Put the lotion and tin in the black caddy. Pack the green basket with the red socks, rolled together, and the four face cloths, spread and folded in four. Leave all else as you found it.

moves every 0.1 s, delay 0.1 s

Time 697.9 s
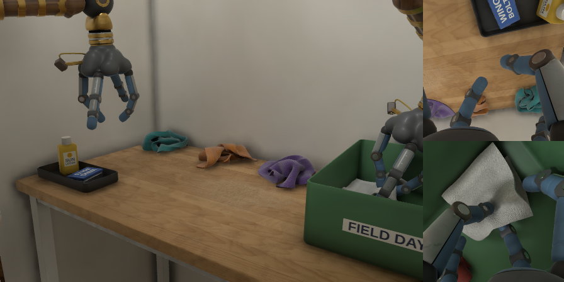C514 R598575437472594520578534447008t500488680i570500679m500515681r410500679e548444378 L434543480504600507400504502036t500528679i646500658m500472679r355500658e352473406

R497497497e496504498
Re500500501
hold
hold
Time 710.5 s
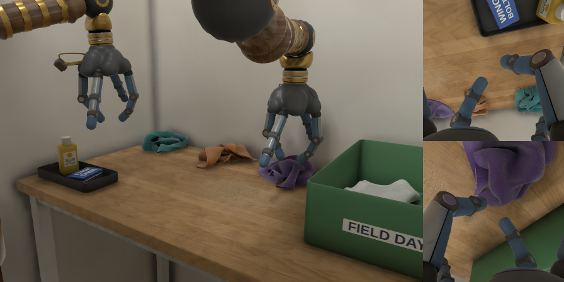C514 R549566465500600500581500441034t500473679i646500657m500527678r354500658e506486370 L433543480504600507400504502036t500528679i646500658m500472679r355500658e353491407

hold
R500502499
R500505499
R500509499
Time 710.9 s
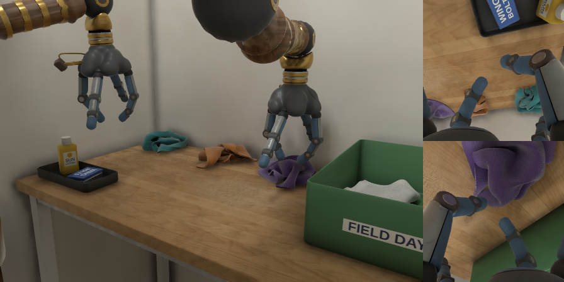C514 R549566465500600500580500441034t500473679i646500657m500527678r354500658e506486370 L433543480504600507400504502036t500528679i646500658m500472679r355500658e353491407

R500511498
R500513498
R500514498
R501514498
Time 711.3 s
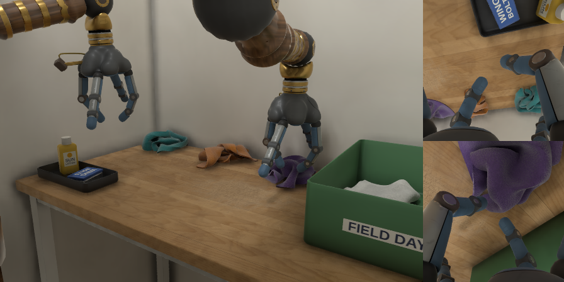C514 R549572465500600499581500441034t500473679i646500657m500527678r354500658e507486371 L433543480504600507400504502036t500528679i646500658m500472679r355500658e353491407

R501514498
R500513498
R500511498
R500509498
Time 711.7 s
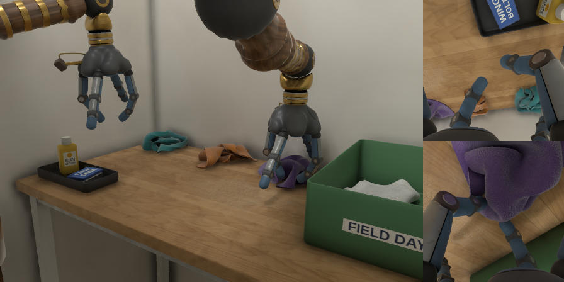C514 R550578464500600499581500441034t500473679i646500657m500527678r354500658e507485372 L433543480504600507400504502036t500528679i646500658m500472679r355500658e353491407

R499506499
R499502499
hold
hold
Rt500505501m500496500
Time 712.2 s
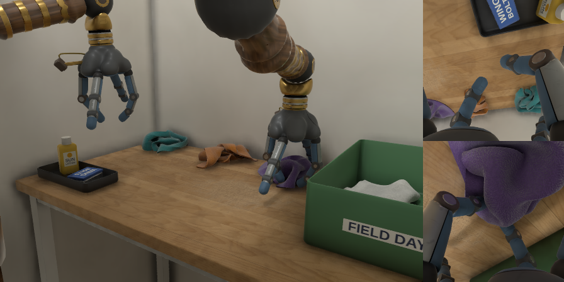C514 R550581464500600500581500441034t500473679i646500657m500527678r354500658e507485372 L433543480504600507400504502036t500528679i646500658m500472679r355500658e353491407

Rt500506500
Rt500506500
Rt500506499m500496500
Rt500507499m500496500
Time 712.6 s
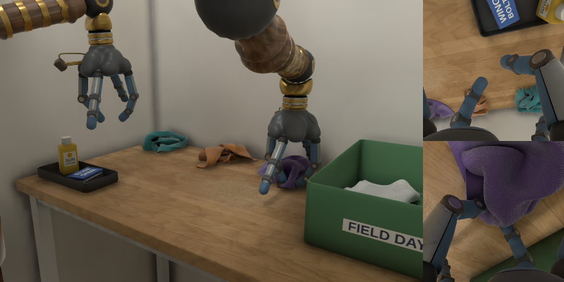C514 R550581464500600500581500441023t500480680i646500657m500523679r354500658e507485372 L433543480504600507400504502036t500528679i646500658m500472679r355500658e353491407

Rt500507499m500496500
Rt500507499m500496500
Rt500508498m500496500
Rt500509497m500496500
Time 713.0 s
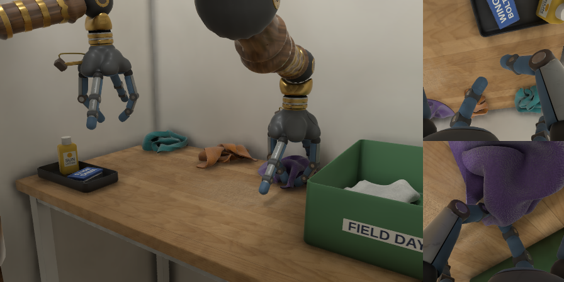C514 R550581464500600500581500441010t500489678i646500657m500518679r354500658e507485372 L433543480504600507400504502036t500528679i646500658m500472679r355500658e353491407

Rt500507497m500496500
Rm500495499
Rm500494498
Rm500493497
Rm500493497
Rm500493497
R499496497
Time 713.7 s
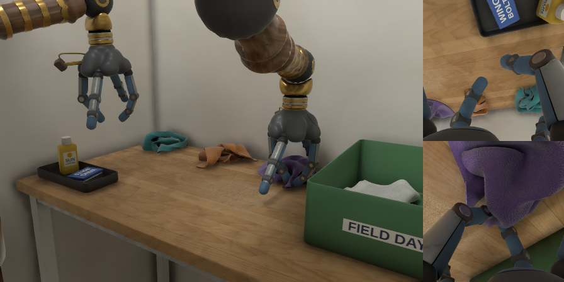C514 R550581464500600500581500441004t500493678i646500657m500517680r354500658e507485372 L433543480504600507400504502036t500528679i646500658m500472679r355500658e353491407

R497492494m500492496
R496489492
R495486490
R494484488
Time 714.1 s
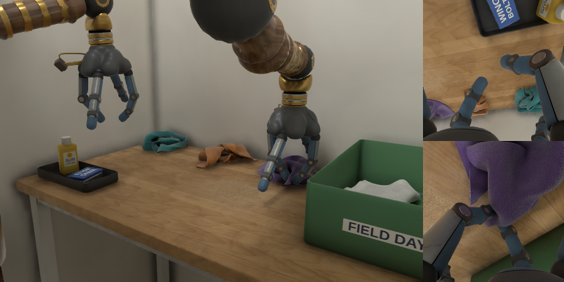C514 R549578462500600500581500441004t500493678i646500657m500516680r354500658e505486369 L433543480504600507400504502036t500528679i646500658m500472679r355500658e353491407

R494483487
R493483486
R492483485
R491484485
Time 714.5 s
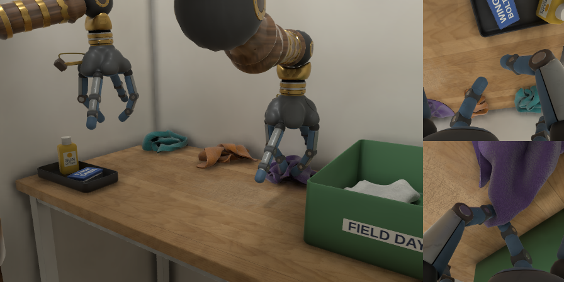C514 R546571457500600500580500441004t500493678i646500657m500516680r354500658e501489363 L433543480504600507400504502036t500528679i646500658m500472679r355500658e353491407

R491486484
R491486483
R491486483
R491487483
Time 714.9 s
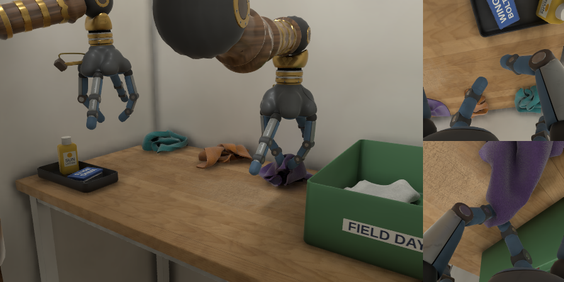C514 R542564450500600500581500441004t500493678i646500657m500516680r354500658e495491356 L433543480504600507400504502036t500528679i646500658m500472679r355500658e353491407

R491488482
R490489482
R489491482
R489493481
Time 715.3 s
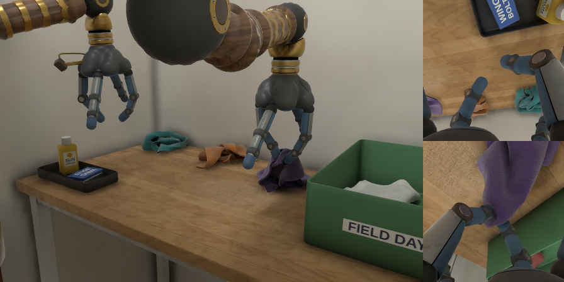C514 R538559442500600500581500441004t500493678i646500657m500516680r354500658e489493349 L433543480504600507400504502036t500528679i646500658m500472679r355500658e353491407

R489495481
R489496482
R491497484
R493498487
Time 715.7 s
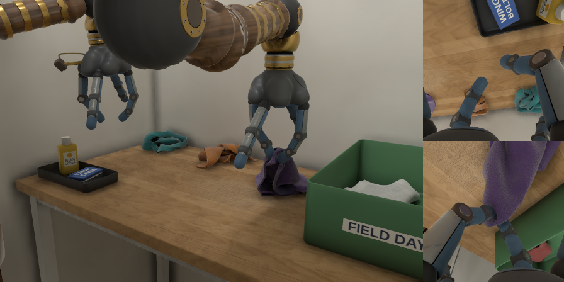C514 R533556434500600500581500441004t500493678i646500657m500516680r354500658e483494343 L433543480504600507400504502036t500528679i646500658m500472679r355500658e353491407

R495499490
hold
R499499498
hold
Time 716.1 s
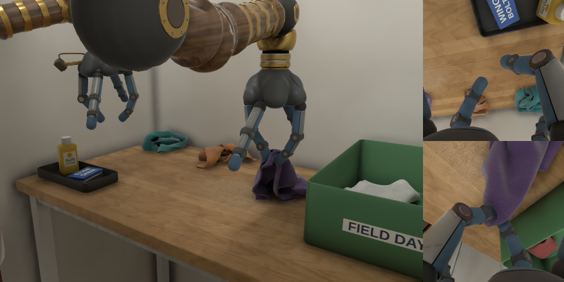C514 R531556430500600500581500441004t500493678i646500657m500516680r354500658e480494340 L433543480504600507400504502036t500528679i646500658m500472679r355500658e353491407

hold
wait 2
R500498499 L500498499
R500494499e500494502 L500493499e501494500
R500486499e500486502 L500486499e501486500
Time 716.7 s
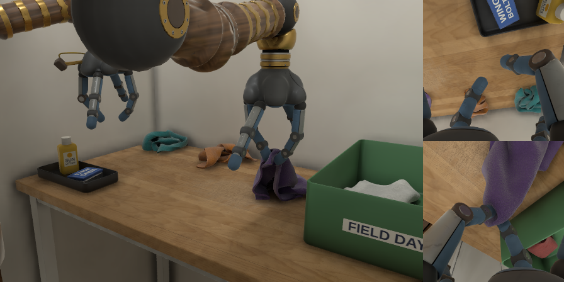C514 R531555430500600500581500441004t500493678i646500657m500516680r354500658e480494340 L433543480504600507400504502036t500528679i646500658m500472679r355500658e353491407

R500479499e500481501 L499479499e502481500
R499474499e501480501 L499474499e503481500
R499475499e502480501 L500475499e503481500
R499479500e501480501 L500480498e502481500
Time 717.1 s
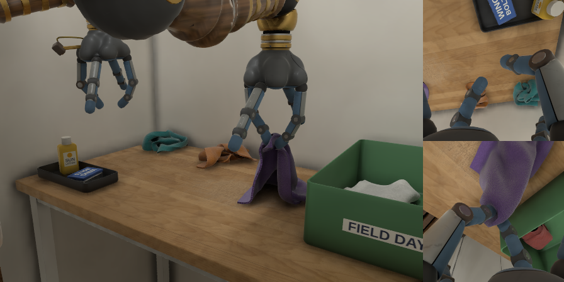C514 R531545430500600500581500441004t500493678i646500657m500516680r354500658e480486340 L433533480505600507400504502036t500528679i646500658m500472679r355500658e354483407

R500480499e501480501 L500481499e502481500
R501480499e501480501 L500480499e502480500
R500480499e501480501 L500479499e501480500
R500480499e501480501 L499480499e501480500
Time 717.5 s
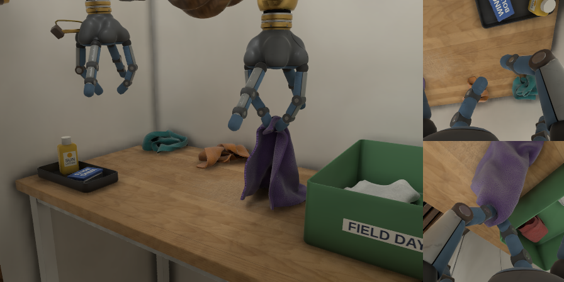C514 R531536430500600500580500441004t500493678i646500657m500516680r354500658e480477340 L433524480505600507400504502036t500528679i646500658m500472679r355500658e354474407

R499483499e501480501 L499483498e500480500
R500490499e501484500 L499490498e500484500
L500497499
hold
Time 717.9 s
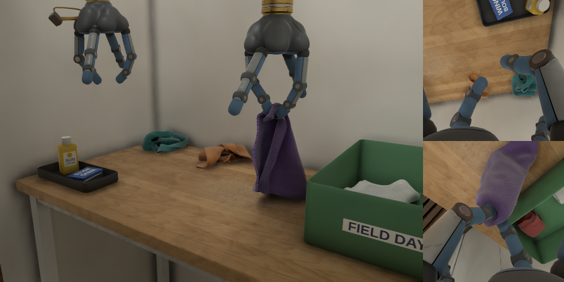C514 R531531430500600500581500441004t500493678i646500657m500516680r354500658e480469340 L433518480504600507400504503036t500528679i646500658m500472679r355500658e353466407

hold
hold
hold
hold
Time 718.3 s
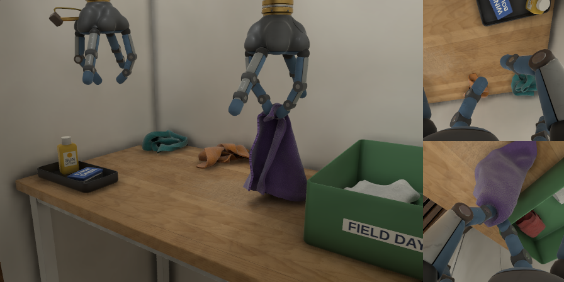C514 R531531430500600500581500441004t500493678i646500657m500516680r354500658e480469340 L433519480504600507400504502036t500528679i646500658m500472679r355500658e353466407

R498496500501499500500
R497493502502499499500
R496491503502499498500
R495488505502498498500
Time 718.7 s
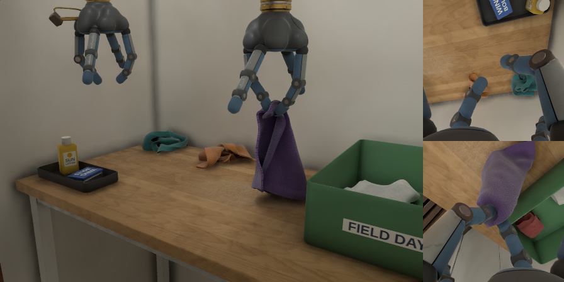C514 R530529431501600502581500442004t500493678i646500657m500516680r354500658e479469339 L433518480504600507400504502036t500528679i646500658m500472679r355500658e353466407

R495486506503497498500
R494485507504497498500
R494484507504498498500
R494484507503498498500
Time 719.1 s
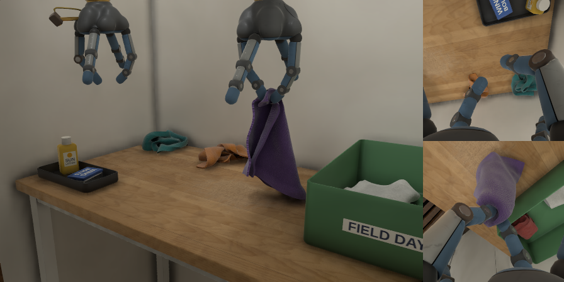C514 R528523435504600507583500445004t500492678i646500657m500516680r354500658e478469338 L433518480504600507400504502036t500528679i646500658m500472679r355500658e353466407

R494485506503497498500
R496487506503498498500
R497490504502498499500
R497492502
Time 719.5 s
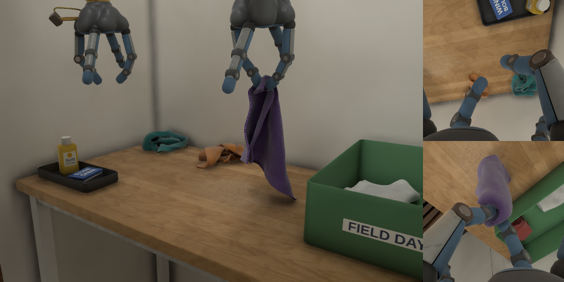C514 R526517438507599511585500447004t500492678i646500657m500516680r354500658e478469338 L433518480504600507400504502036t500528679i646500658m500472679r355500658e353466407

R498496501501500500500
R500499500
hold
hold
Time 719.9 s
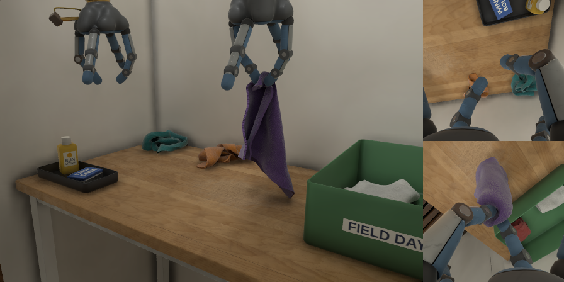C514 R525516439507599512585500448004t500492678i646500657m500516680r354500658e478469338 L433518480504600507400504502036t500528679i646500658m500472679r355500658e353466407

hold
hold
hold
hold
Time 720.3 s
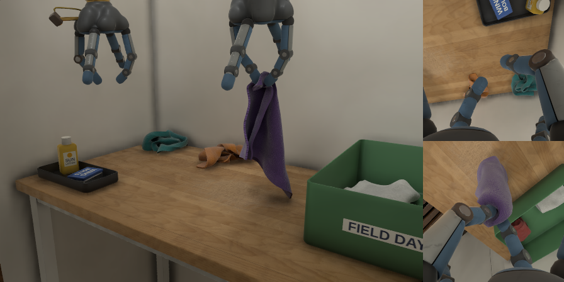C514 R525516439507599512585500448004t500492678i646500657m500516680r354500658e478469338 L433518480504600507400504502036t500528679i646500658m500472679r355500658e353466407

hold
hold
hold
hold
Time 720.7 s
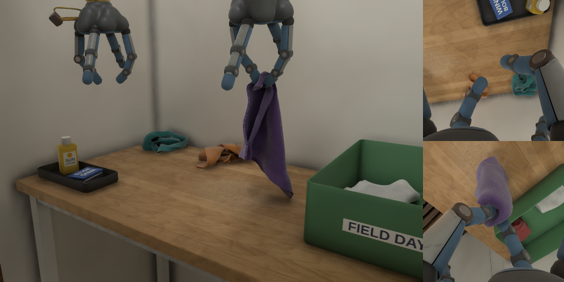C514 R525516439507599512585500448004t500492678i646500657m500516680r354500658e478469338 L433518480504600507400504502036t500528679i646500658m500472679r355500658e353466407

hold
Li502500498r498500498
Li495500504r502500502
Li496500504r504500504
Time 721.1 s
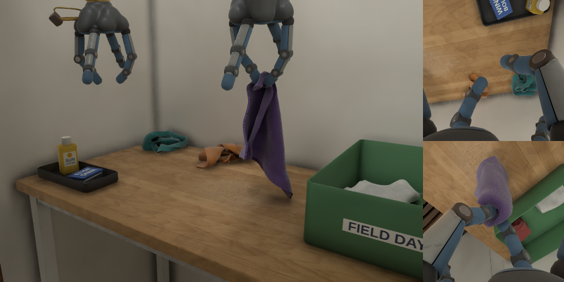C514 R525516439507599512585500448004t500492678i646500657m500516680r354500658e478469338 L433518480504600507400504502036t500528679i646500657m500472679r355500658e353466407

Li495500504r504500504
Li495500504r505500504
Li495500504r505500504
Li495500504r505500504
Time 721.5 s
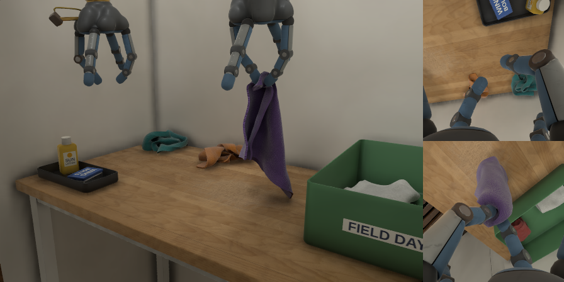C514 R525516439507599512585500448004t500492678i646500657m500516680r354500658e478469338 L433518480504600507400504502036t500528679i639500663m500472679r362500665e353466407

Li495500504r505500503
Li495500503r505500503
Li495500503r505500503
Li495500503r505500503
